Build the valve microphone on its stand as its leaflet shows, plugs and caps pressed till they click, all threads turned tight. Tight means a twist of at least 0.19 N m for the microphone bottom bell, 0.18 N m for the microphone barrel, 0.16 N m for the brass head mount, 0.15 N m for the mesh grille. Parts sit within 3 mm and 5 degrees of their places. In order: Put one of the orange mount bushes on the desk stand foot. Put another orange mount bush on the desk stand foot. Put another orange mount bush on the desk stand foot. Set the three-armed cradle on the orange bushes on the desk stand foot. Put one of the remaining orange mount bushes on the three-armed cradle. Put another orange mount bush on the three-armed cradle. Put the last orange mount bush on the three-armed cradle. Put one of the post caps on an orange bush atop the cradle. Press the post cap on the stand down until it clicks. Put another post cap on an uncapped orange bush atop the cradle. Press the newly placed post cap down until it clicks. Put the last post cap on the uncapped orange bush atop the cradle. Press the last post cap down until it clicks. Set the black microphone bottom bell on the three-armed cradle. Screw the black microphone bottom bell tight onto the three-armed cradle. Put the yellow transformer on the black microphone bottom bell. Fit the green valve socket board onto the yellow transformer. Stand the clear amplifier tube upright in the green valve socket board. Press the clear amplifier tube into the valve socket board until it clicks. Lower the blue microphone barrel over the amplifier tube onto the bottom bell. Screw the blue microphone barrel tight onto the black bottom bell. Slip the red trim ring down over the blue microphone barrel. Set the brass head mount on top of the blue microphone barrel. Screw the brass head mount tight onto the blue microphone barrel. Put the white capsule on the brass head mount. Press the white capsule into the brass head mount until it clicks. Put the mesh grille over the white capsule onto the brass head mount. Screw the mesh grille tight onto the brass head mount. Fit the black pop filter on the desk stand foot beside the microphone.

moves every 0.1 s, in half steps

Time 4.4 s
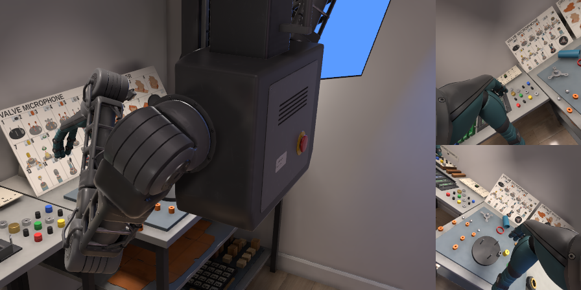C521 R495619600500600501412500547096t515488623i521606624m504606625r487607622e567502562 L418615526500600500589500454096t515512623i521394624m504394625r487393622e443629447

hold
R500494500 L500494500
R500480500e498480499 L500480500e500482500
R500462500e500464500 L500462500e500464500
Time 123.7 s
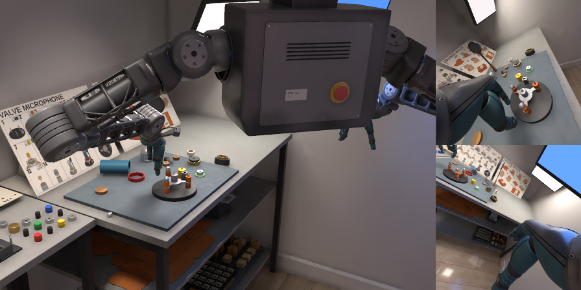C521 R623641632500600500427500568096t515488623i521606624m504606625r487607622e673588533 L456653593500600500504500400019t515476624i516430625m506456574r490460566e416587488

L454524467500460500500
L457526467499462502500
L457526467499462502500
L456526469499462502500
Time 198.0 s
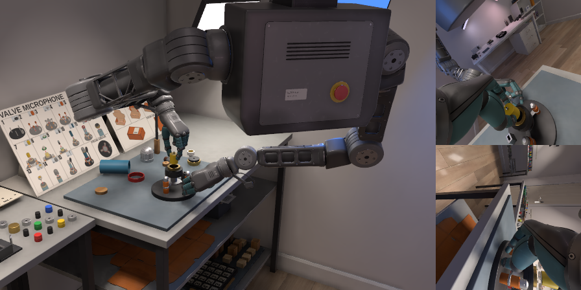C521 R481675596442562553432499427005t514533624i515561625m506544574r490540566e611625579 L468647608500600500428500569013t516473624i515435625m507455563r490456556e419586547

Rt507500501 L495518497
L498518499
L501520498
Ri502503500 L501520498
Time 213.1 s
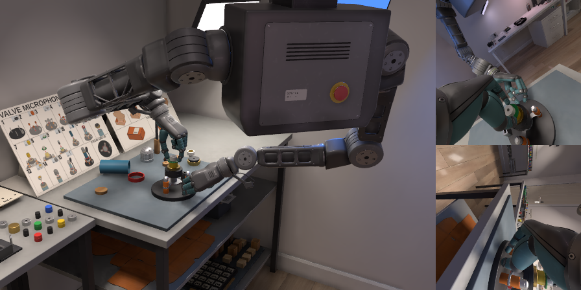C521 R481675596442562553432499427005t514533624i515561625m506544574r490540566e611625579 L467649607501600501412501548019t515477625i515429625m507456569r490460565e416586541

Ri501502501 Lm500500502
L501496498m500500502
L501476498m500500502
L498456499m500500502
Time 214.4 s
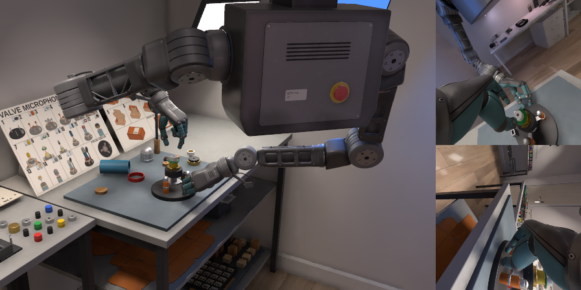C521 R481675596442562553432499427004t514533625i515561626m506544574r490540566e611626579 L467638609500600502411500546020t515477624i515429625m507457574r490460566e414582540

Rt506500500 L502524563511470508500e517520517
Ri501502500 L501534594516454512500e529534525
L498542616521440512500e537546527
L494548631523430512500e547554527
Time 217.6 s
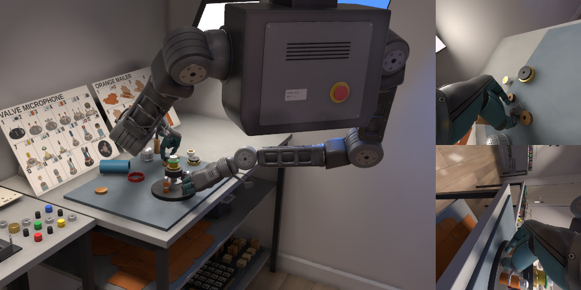C521 R481675596442562553432499427005t514533624i515561625m506544574r490540566e611625579 L457672667479596519434500425017t515475625i516431626m506457574r490460566e446610553

L496522502
hold
hold
hold
Rt507501501 Lt500494500i500507500
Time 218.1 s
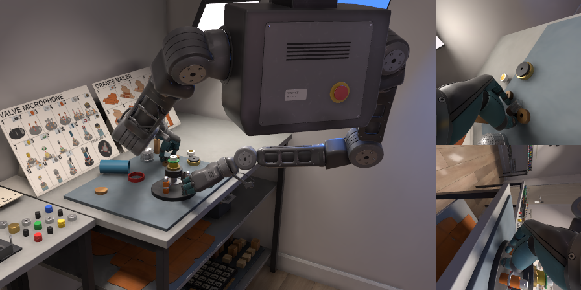C521 R481675596442562553432499427005t514533624i515561625m506544574r490540566e611625579 L456675667479596519434500425017t515475625i516431626m506457574r490460566e447610554

Ri501502501
Lt500494500i500508500
Lt500495500i501508500
Rt507500500 Lt500497499i500505498r500500499
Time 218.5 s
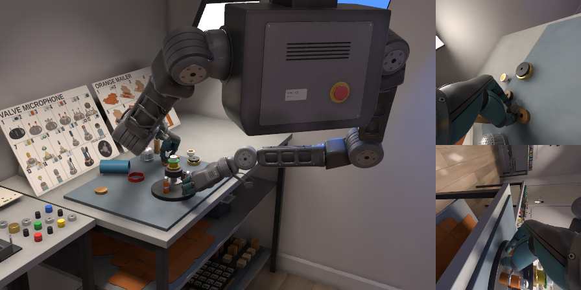C521 R481675596442562553432499427004t514534625i515561626m506544574r490540566e611625579 L456675667479596519434500425008t515470625i515438627m506457574r490460566e447610554

Lt500491497i501510496m500500498r500500498
Lt501485495i502514494m500500497r500500497
Lt501484495i502514495m500500497r500500497
Rt507500500 L500492497m500500497r500500497
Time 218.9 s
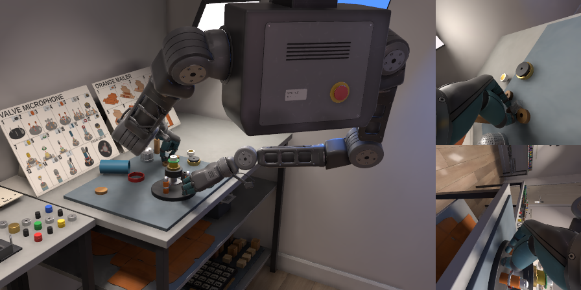C521 R481675596442562553432499427004t514533625i515561626m506544574r490540566e611625579 L456675667479596519434500425007t515469624i515439625m506456572r490460563e447610554

L500476497m500500497r500500497
L500466500m500500497r500500497
L500464500m500500497r500500497
L501472498
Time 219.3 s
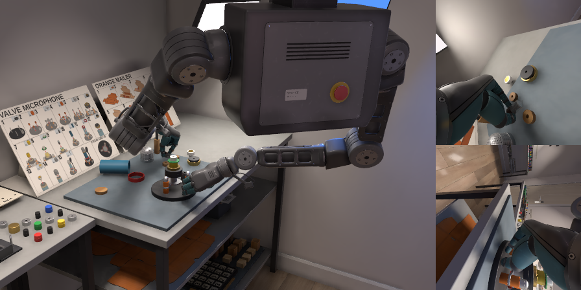C521 R481675596442562553432499427004t514533624i515561626m506544574r490540566e611625579 L456669667478596519434500425007t515469624i515439625m507456568r490460560e445609553

L501486498m500500497r500499497
hold
Lm500500497
Rt507500499 Lm500500497r500499499
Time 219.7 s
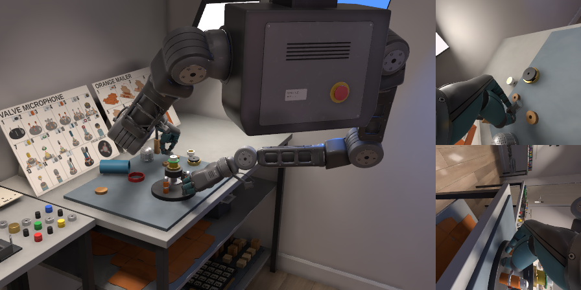C521 R481675596442562553432499427004t514533624i515561626m506544574r490540566e611625579 L456667667479596519434500425007t515469624i515439625m507456565r490459557e444609553

L501486498
L501462498
Ri501502500 L501432496
Rt506501500 L500408493
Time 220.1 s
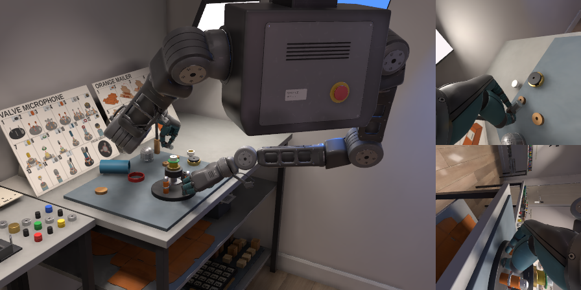C521 R480675596442562553432498427005t514532624i515561625m506544574r490540566e611625579 L456657667479596519434500425007t515469624i515439625m507456563r490458556e442608552

L500404486495498494500
L502420477484496484500
Rt507501501 L503446468477496476500
L504462464477496471500
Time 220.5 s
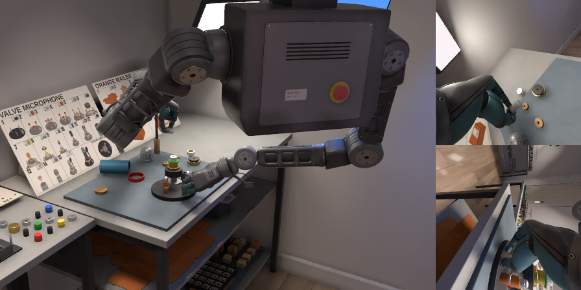C521 R481675596442562553432499427004t514533624i515562625m506544574r490540566e611625579 L457642661489599508436500423007t515469624i515439625m507456563r490458556e437604552

L505474459475494470500
Rt507500501 L503482455473494469500
L504490454473494469500
R507526497497500493500t507499501 L503496451476494468500
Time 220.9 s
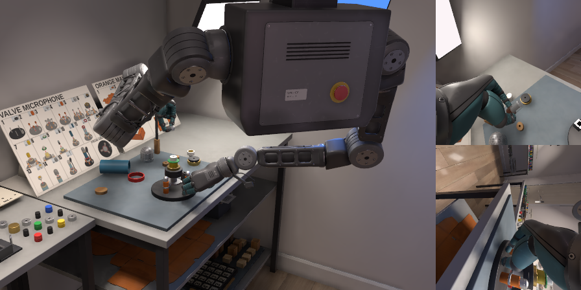C521 R481675596443562553431499427004t514534624i515562625m506544574r490540566e611626578 L458639652511599491439500421007t515469624i515439625m507456563r490458556e435604551

Ri502500501 L503500451476494468500
Ri502499501 L504504449476494468500
L505504452476494468500
L503504451476494468500
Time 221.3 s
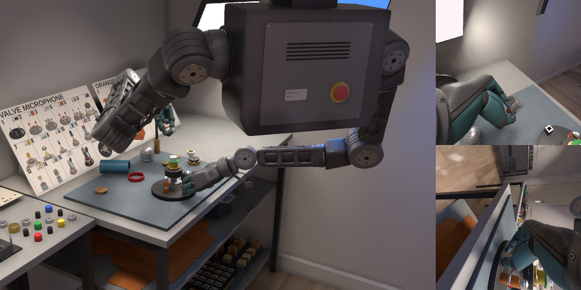C521 R481674596443562553431499427004t515533625i516561626m506544574r490540566e611626578 L460639641534591476442500418007t515469624i515439625m507456563r490458556e435606547

Rt506499500 L503504451477494466500
L504504449477494466500
L506504447477496466500
L506504450477496466500
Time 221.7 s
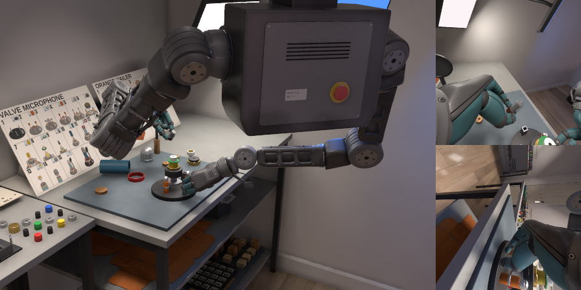C521 R481674596442562553432499427004t515533624i516560626m506544574r490540566e611626578 L462639631555576465445500416007t515469624i515439625m507456563r490458556e435608541

Ri501501500 L506506450477494466500
L506506450477494466500
L506508447479494468500
L506506447480494466500
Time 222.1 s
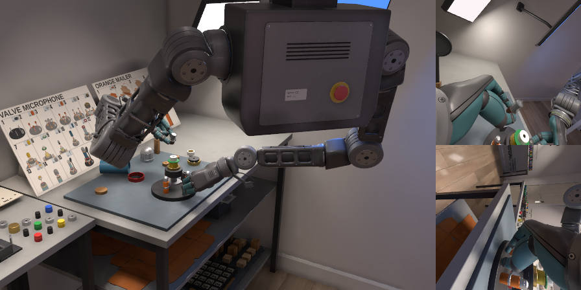C521 R481675596443562553432499427004t514533624i515561625m506544574r490540566e611626578 L463639620572555457449500414007t515469624i515439625m507456563r490458556e436612535

L508508447480496466500
L507512449480496466500
L507514456482496470500
L506516465486496475500
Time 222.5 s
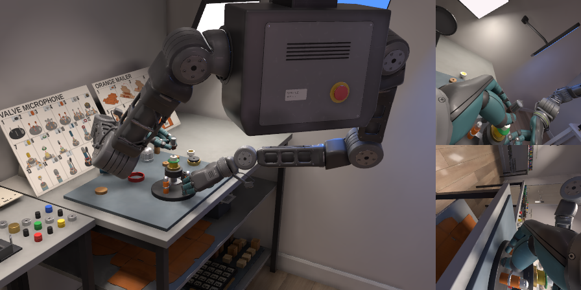C521 R481675596443562553432499427004t514533624i515561625m506544574r490540566e611626578 L465640611583532454452500412007t515469624i515439625m507456563r490458556e439616528

L504510478492498484500
Rt506499501 L503506490
L501502496498500499500
hold
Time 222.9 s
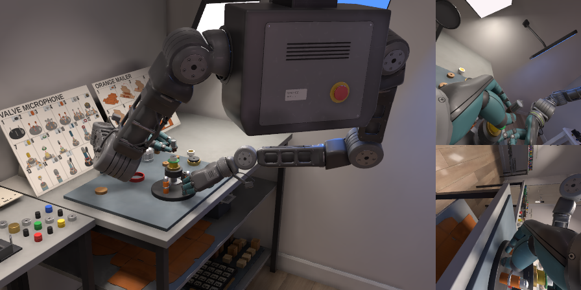C521 R481675596443562553431499427004t514533624i515561626m506544574r490540566e611626578 L465641609585526454452500412007t515469624i515439625m507456563r490458556e440617526

hold
L500500500
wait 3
L503510500
L503518502
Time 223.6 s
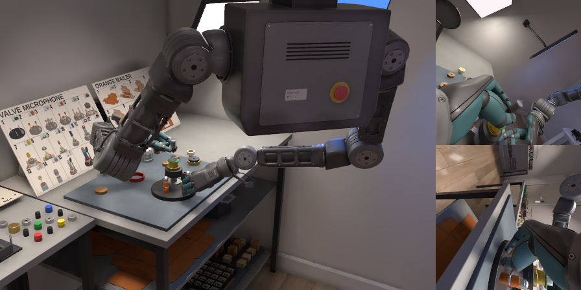C521 R481675596443562553431499427004t514533624i515561626m506544574r490540566e611626578 L465642609585526454452500412007t515469624i515439625m507456563r490458556e440617527

Rt506498500 L503520502
L500516500
L501514498
L501514498
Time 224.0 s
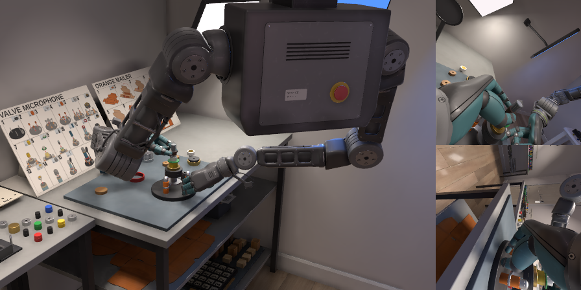C521 R480675596443562553432499427005t514532624i515561625m506544574r490540566e611626578 L465645609585526454452500412007t515469624i515439625m507456563r490458556e441617528

hold
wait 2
Lt501493498i501507498m500499500
Lt501500500i500501500m500500499
Lt500502500i500498500m500501500
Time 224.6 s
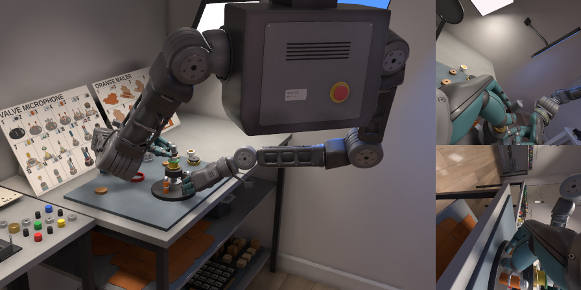C521 R480675596442562553432499427005t514532624i515561625m506544574r490540566e611626578 L465646609585526454452500412008t515470624i515439626m507456563r490458556e441617528

Lt500504500i500496500m500501500
Rt505499501 Lt500505500i500493500m500500502r500501502
Lt500504500m500500504r500501505
Lt500501500i500497500m500500506r500502506
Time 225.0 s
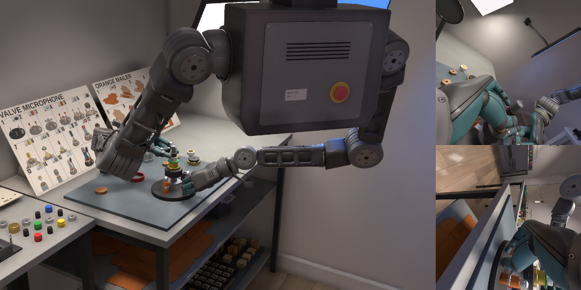C521 R481675596443562553432499427004t514533624i515561625m506544574r490540566e611626578 L465646609585526454452500412016t515475625i515432626m507456565r490459558e441617528

Rt506499501 Lm499500506r500501506
L501498498502498504500t500499500m499500506r500500505
L502492497504494515500m500500505r500500503
L502488494506490526500m500500502
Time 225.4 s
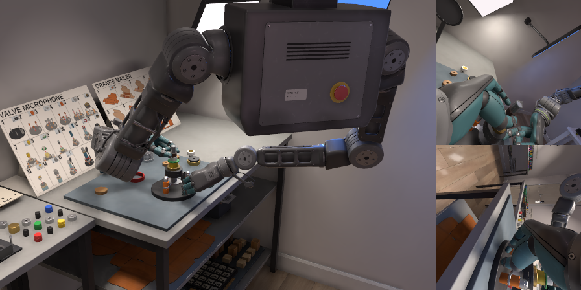C521 R481675596443562553431499427004t514533624i515561626m506544574r490540566e611626578 L466646609584531456454499411016t515475625i515432626m506457572r490460565e440617526

L502486494507488535500m500500502
L503484495509486536500
Rt505498501 L505482496509486536500
L506484495509488536500
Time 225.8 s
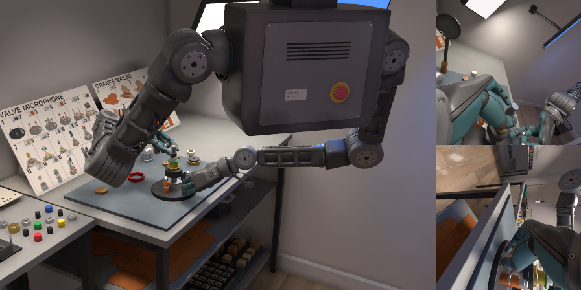C521 R481675596443562553431499427004t514533625i515561626m506544574r490540566e611626578 L466643609578553466463494407016t515475625i515432626m506457574r490460566e436616516

L506484495509488536500
L505484496509488536500
L505484496509488536500
L505484496510488534500
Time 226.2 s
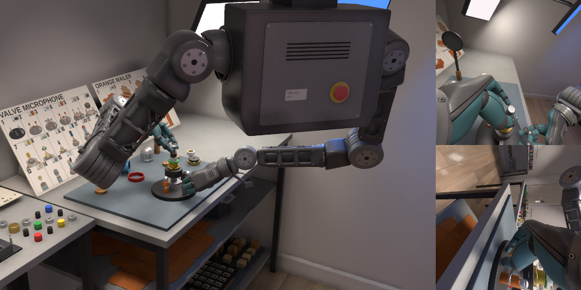C521 R481675596443562553431499427004t514534625i515561626m506544574r490540566e611626578 L466641609563573476473491404016t515475625i515432626m506457574r490460566e432612508

L506486495510486534500
Rt505497500 L506486495509486536500
Ri502499500 L507486493507488535500
L506486495507488535500
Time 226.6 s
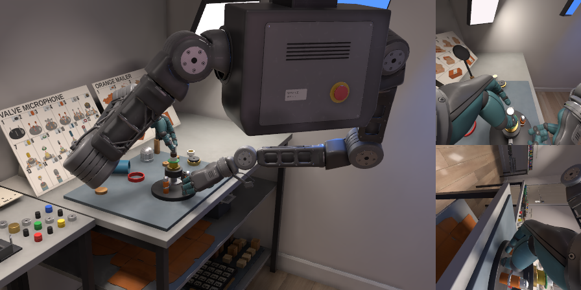C521 R481675596443562553431499427005t514533624i515561625m506544574r490540566e611626578 L467638608545588486485492401016t515475625i515432626m506457574r490460566e429609503

L508488496509488536500
L510488497509488536500
Rt505499501 L509488494509488536500
Ri501501500 L508488496509488536500
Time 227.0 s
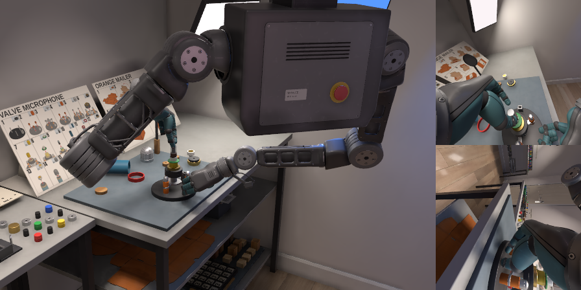C521 R480675596443562553432499427005t514532624i516560625m506544574r490540566e611626578 L467636608522597495495496400016t515475625i515432626m506457574r490460566e429608502

L508488496507488535500
L507490497506490529500
L504494498505494521500
L501498498503496512500
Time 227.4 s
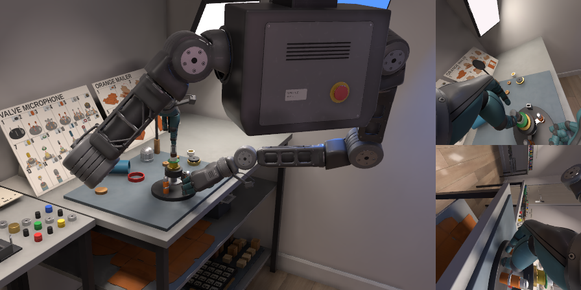C521 R481675596443562553431499427004t514533624i515561625m506544574r490540566e611626578 L468634608502600501503500400016t515475625i515432626m506457574r490460566e430610503

L501500498
hold
hold
Ri501499501 L501500498
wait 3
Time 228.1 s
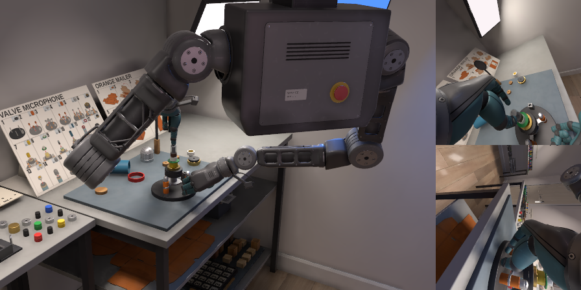C521 R480675596443562553432499427004t514532625i515560626m506544574r490540566e611626578 L467633608500600501504501400016t515475625i515432626m506457574r490460566e430610503

hold
L501502498t500494500i500506500
L501504498
L501506498t500495500i500506500
Ri501501500 L498506499t499495500i500506500
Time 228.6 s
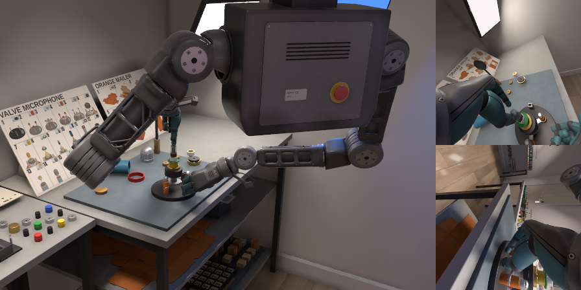C521 R480675596442562553432499427004t514532625i515560626m506544574r490540566e611626578 L467634608500600501504501400007t516469625i516437626m506457574r490460566e430610503

L498506499498500499500t499495500i500506500
Lt500495500i501505500
Ri502501500 L501504498t501495498i501507498
L501508498t502482493i503519492m500500498r500500498
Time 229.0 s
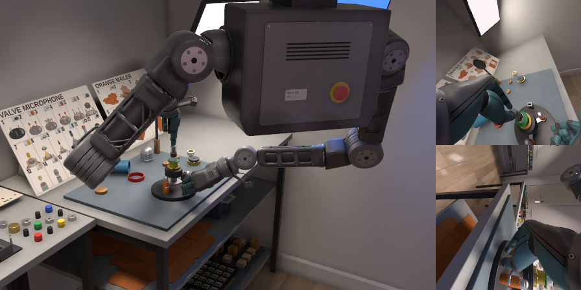C521 R481675596443562553431499427004t514533624i515561625m506544574r490540566e611626578 L467635608500600501504501400000t515463624i516444625m506457574r490460566e430610503

L502528494t500499500i500499500m500499500r500500501
L501544491t500502501i500498501r500500501
L502546487t500499500i500502500m500500499r500499500
Ri501500500 Li501506498r500500498
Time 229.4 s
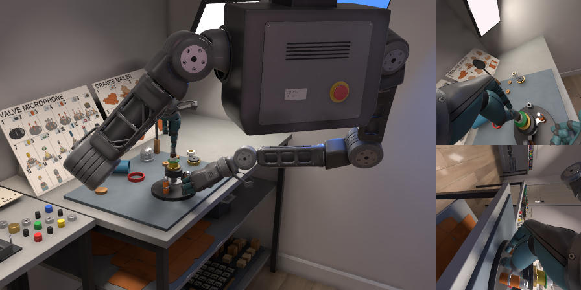C521 R481675596443562553431499427004t515533624i516561625m506544574r490540566e611625578 L468637608501600503503503400000t515462623i516444625m506456574r490460566e431610501

Lm500500498r500500498
Lm500500498r500500498
L500532490t501497499i501505498m500500499r500500499
L499512494t500499500i500502500m500500501r500500501
L500492497t500501500i500499500
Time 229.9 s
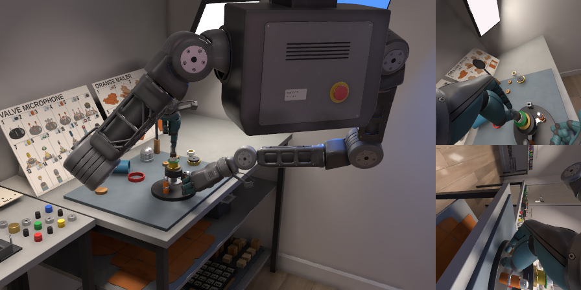C521 R481675596443562553431499427004t514533624i515561625m506544574r490540566e611626578 L467636608500600502503502400000t515462623i516444625m506456571r490460563e431610502

L498490499t500504500i500497500
Lt500506500i499495500
L500502500t500509501i499490500m500500501r500500501
Ri502499501 L500508500
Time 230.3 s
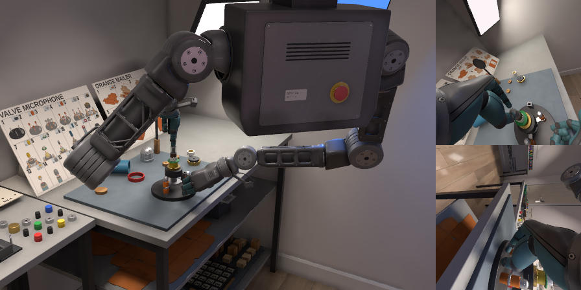C521 R481675596443562553431499427004t514533624i515561625m506544574r490540566e611626578 L467635608500600501504501400006t515468623i516439625m506456573r490460565e430610503

L501516498t500505501m500500501r500500501
L501522498
Ri501500500 L501516498
L501508498t500501500
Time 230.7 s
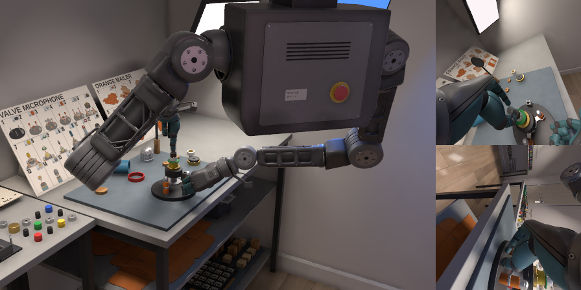C521 R480675596443562553432499427004t514533624i515560626m506544574r490540566e611626578 L467639608500600500504500400013t515473624i516433625m506456574r490460566e431610502

hold
hold
Lt500495500i500503500
hold
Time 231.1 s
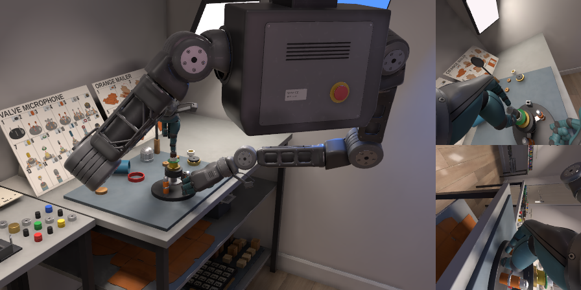C521 R481675596443562553431499427004t514533624i515561625m506544574r490540566e611626578 L467639608500600501504501400011t515471624i516435625m506456574r490460566e431610502

Li500504500
Lt500496500i500504500
Ri501500500 Lt500501500i500502500
Lt500495499i500504499
Lt501489497i501510497m500500497r500500497
